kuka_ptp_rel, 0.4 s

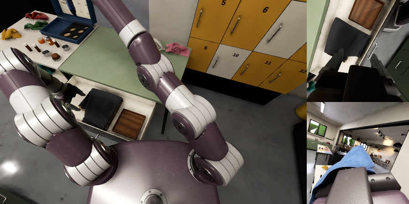R joints -40 54 10 5 155 0 174, 631 284 870, 72 60 35, 40 -77 49, 7. L joints 41 37 23 85 19 44 -151, 401 420 294, 5 -25 -97, -99 8 -7, 85. Torso joints 787. Base. Head 0 60. Camera 10 3 973, 50 0 -87, 0 -100 0

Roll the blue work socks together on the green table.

R: PTP_REL {A1 -0.04, A2 0.32, A3 0.04, A4 -0.43, A5 -0.06, A6 -0.08, A7 0.04}
R: GRIP(7.7)
